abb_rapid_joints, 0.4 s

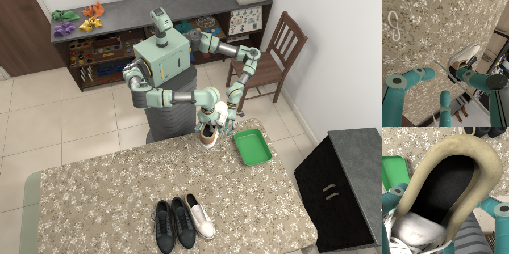R joints 122 21 -109 77 -95 110 -17, 544 -117 527, 0 0 -100, -84 -54 0, 81, tips 0 -68 146, 32 26 146, -26 24 144. L joints 80 40 -95 111 79 -51 -86, 535 50 287, 34 -55 -76, 94 14 32, 39, tips 0 28 146, 24 -13 146, -24 -14 146. Torso joints 498. Base. Camera 994 -568 1564, -41 32 -85, 64 77 -1
T_ROB_R: MoveAbsJ [122.3,20.6,-109.5,77.0,-95.0,110.1,-16.7], vmax, fine, tool0;
T_ROB_R: g_MoveTo 80.9;
T_ROB_R: Set_thumb [0.0,-68.4,145.7];
T_ROB_R: Set_index [32.4,26.1,145.8];
T_ROB_R: Set_middle [-25.6,24.4,144.5];
T_ROB_L: MoveAbsJ [80.1,40.2,-95.2,110.8,78.7,-50.5,-86.0], vmax, fine, tool0;
T_ROB_L: g_MoveTo 39.4;
T_ROB_L: Set_thumb [0.0,27.8,146.4];
T_ROB_L: Set_index [23.8,-13.5,146.1];
T_ROB_L: Set_middle [-24.3,-13.9,146.4];
Set_torso [497.6];
Set_base [0.0,0.0,0.0];

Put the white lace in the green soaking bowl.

T_ROB_R: MoveAbsJ [122.3,20.8,-109.3,77.0,-94.8,110.1,-16.7], vmax, fine, tool0;
T_ROB_R: g_MoveTo 66.0;
T_ROB_R: Set_thumb [0.0,-33.7,144.7];
T_ROB_R: Set_index [24.3,6.2,141.8];
T_ROB_R: Set_middle [-12.6,-3.0,134.0];
T_ROB_L: MoveAbsJ [80.2,38.3,-95.1,109.9,78.2,-51.1,-84.6], vmax, fine, tool0;
T_ROB_L: g_MoveTo 33.5;
T_ROB_L: Set_thumb [0.0,24.3,145.9];
T_ROB_L: Set_index [19.8,-11.5,145.1];
T_ROB_L: Set_middle [-19.8,-11.4,145.4];
Set_base [0.0,-0.1,0.0];
